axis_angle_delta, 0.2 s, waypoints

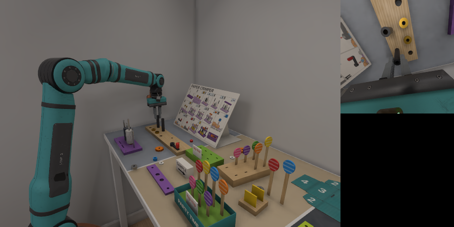R 755 105 892, 0 0 -100, -91 42 0, 17. Base. Camera -48 -721 1281, 71 63 -31, 66 -75 -4

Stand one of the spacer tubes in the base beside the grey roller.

position: 0.0 0.0 0.3; gripper: 1.0
